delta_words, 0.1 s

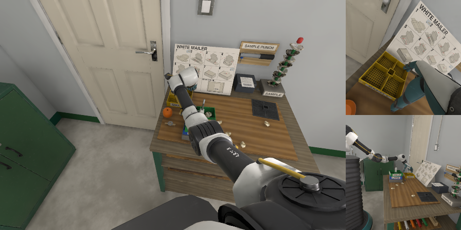R 76 600 677, -1 100 -1, 20 1 98, 96, tips 15 -12 123, 23 106 124, 6 106 126, -10 40 66, -22 39 60. Base. Head -24 49. Camera 694, 0 76 65, 100 0 0

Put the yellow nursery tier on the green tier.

R down 11 near 1 tipaway 0t501500500m500501500r500500500l500500500 B500500500
